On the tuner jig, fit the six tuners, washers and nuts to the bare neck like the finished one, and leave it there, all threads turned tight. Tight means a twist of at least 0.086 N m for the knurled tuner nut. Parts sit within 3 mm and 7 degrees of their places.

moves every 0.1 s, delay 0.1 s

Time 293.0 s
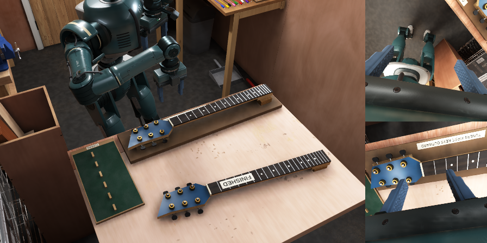C546 R488724500501600501588499548070e422689470 L473700548500600501444501417110e522662603

hold
hold
hold
hold
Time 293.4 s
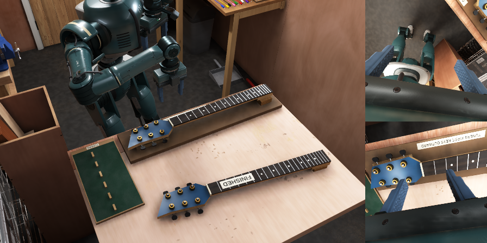C546 R488724500501600501588499548070e422689470 L473700548500600501444501417110e522662603

done
